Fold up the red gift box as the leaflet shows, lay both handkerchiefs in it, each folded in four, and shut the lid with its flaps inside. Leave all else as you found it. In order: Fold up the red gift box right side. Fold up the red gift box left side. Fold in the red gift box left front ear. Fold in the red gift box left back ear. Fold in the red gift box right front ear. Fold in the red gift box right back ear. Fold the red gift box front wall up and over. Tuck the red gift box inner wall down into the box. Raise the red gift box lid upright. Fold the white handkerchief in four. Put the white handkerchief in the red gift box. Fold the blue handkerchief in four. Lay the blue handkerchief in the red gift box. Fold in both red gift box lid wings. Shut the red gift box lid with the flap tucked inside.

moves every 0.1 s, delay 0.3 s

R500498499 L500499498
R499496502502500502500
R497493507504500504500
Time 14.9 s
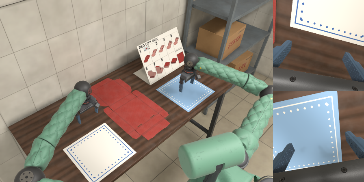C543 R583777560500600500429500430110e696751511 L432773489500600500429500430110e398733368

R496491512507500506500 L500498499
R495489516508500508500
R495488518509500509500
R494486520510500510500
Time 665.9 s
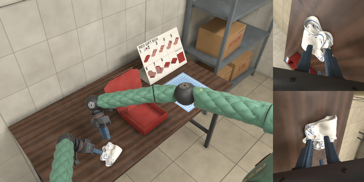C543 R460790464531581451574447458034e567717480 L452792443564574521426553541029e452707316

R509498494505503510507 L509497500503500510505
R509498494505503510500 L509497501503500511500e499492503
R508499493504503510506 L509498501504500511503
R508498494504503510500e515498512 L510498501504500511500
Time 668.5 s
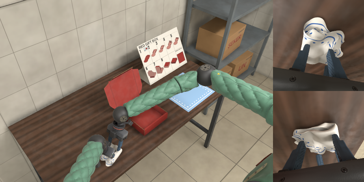C543 R469798455479594472580500439057e597711509 L465798444518592535411500546037e451695309

R501508499 L501508500
R501506500 L501507500
R502507500e493507493 L501508499
R501509500 L501510499
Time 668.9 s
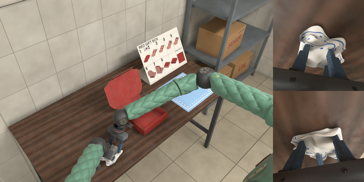C543 R469803455479594472580500439057e597715508 L465803444518592535411500546037e451697310

R501510500 L501511499
hold
hold
hold
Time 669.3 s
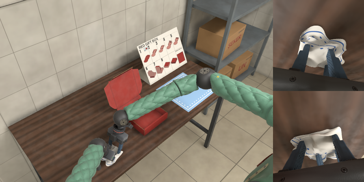C543 R469804455479594472580500439057e596715507 L465804444518592535411499546037e451698311

hold
R502510500501500500503 L501511499499500500503
R502510501501499500505 L500511499499499500506
L500511498
R503510501500498500504 L501511497499499500505
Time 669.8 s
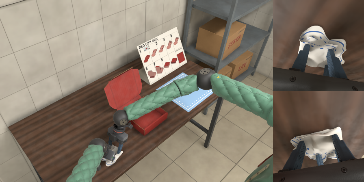C543 R469804455479594472580500439057e596716507 L465804444518592536411500546037e451698311

R504510501 L500512497499499501500
R504510501501498500504 L500512497499498501505
R504510502 L500512496
R505510502501498499503 L501512495498499500505
